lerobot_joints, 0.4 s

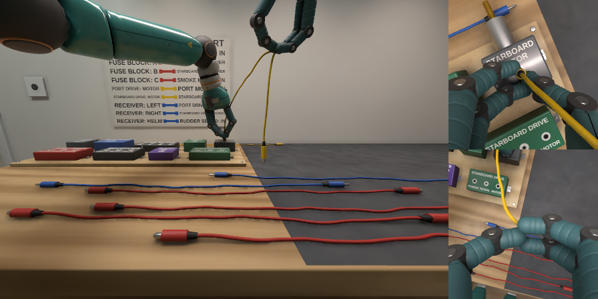R joints 129 66 -67 108 96 -89 148, 517 -97 247, 40 14 -91, 27 -96 -4, 0, tips 0 -6 129, 12 3 130, -12 4 131. L joints 112 33 -67 58 -97 75 -69, 689 0 69, 28 -24 -93, -47 -88 8, 0, tips 0 7 145, 12 -11 147, -12 2 142. Torso joints 397. Base. Head 0 13. Camera 190 0 126, 98 0 -22, 0 -100 0
{"right_j1.pos": 128.9, "right_j2.pos": 66.1, "right_j3.pos": -66.9, "right_j4.pos": 108.2, "right_j5.pos": 96.4, "right_j6.pos": -88.8, "right_j7.pos": 148.4, "right_grip.pos": 0, "right_thumb_x.pos": 0.0, "right_thumb_y.pos": -6.1, "right_thumb_z.pos": 129.4, "right_index_x.pos": 11.5, "right_index_y.pos": 3.1, "right_index_z.pos": 130.5, "right_middle_x.pos": -11.5, "right_middle_y.pos": 3.7, "right_middle_z.pos": 130.8, "left_j1.pos": 111.7, "left_j2.pos": 33.2, "left_j3.pos": -66.6, "left_j4.pos": 57.7, "left_j5.pos": -96.7, "left_j6.pos": 75.1, "left_j7.pos": -69.0, "left_grip.pos": 0, "left_thumb_x.pos": 0.0, "left_thumb_y.pos": 6.8, "left_thumb_z.pos": 144.6, "left_index_x.pos": 11.5, "left_index_y.pos": -11.2, "left_index_z.pos": 146.6, "left_middle_x.pos": -11.5, "left_middle_y.pos": 2.1, "left_middle_z.pos": 142.1, "t1.pos": 396.7, "forward.pos": 0.0, "left.pos": 0.0, "turn_left.pos": 0.0, "pan.pos": 0.0, "tilt.pos": 12.5}

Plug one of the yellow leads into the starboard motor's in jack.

{"right_j1.pos": 128.9, "right_j2.pos": 66.0, "right_j3.pos": -66.9, "right_j4.pos": 108.0, "right_j5.pos": 96.4, "right_j6.pos": -88.8, "right_j7.pos": 148.3, "right_grip.pos": 0, "right_thumb_x.pos": 0.0, "right_thumb_y.pos": -1.6, "right_thumb_z.pos": 126.2, "right_index_x.pos": 11.5, "right_index_y.pos": 0.3, "right_index_z.pos": 128.7, "right_middle_x.pos": -11.5, "right_middle_y.pos": 0.4, "right_middle_z.pos": 128.8, "left_j1.pos": 111.4, "left_j2.pos": 33.0, "left_j3.pos": -66.8, "left_j4.pos": 57.2, "left_j5.pos": -96.7, "left_j6.pos": 75.0, "left_j7.pos": -69.3, "left_grip.pos": 0, "left_thumb_x.pos": 0.0, "left_thumb_y.pos": -17.1, "left_thumb_z.pos": 130.6, "left_index_x.pos": 11.5, "left_index_y.pos": 12.0, "left_index_z.pos": 136.5, "left_middle_x.pos": -11.5, "left_middle_y.pos": 11.3, "left_middle_z.pos": 137.1, "t1.pos": 396.4, "forward.pos": 0.1, "left.pos": 0.0, "turn_left.pos": 0.0, "pan.pos": 0.0, "tilt.pos": 12.5}
